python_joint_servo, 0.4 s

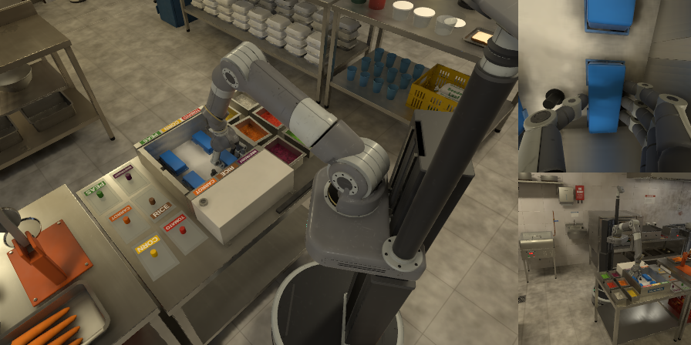R joints 28 62 -10 86 -4 38 77, 538 -369 839, -6 -8 -99, -57 -82 10, 55, tips 0 -40 176, 30 38 178, 0 38 178, -30 38 178. Torso joints 891. Base. Camera 144 606 1929, 18 -64 -75, -98 -21 -5
arm.servo_j([0.482, 1.085, -0.179, 1.502, -0.064, 0.657, 1.352])
arm.gripper.move(0.055)
arm.move_thumb(0.000, -0.040, 0.176)
arm.move_index(0.030, 0.038, 0.178)
arm.move_middle(0.000, 0.038, 0.178)
arm.move_ring(-0.030, 0.038, 0.178)
torso.move(0.891)
base.move(0.000, 0.000, 0.000)

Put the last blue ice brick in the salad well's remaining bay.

arm.servo_j([0.478, 1.068, -0.184, 1.513, -0.067, 0.666, 1.349])
arm.gripper.move(0.063)
arm.move_thumb(0.000, -0.045, 0.176)
arm.move_index(0.030, 0.041, 0.178)
arm.move_middle(0.000, 0.041, 0.178)
arm.move_ring(-0.030, 0.041, 0.178)
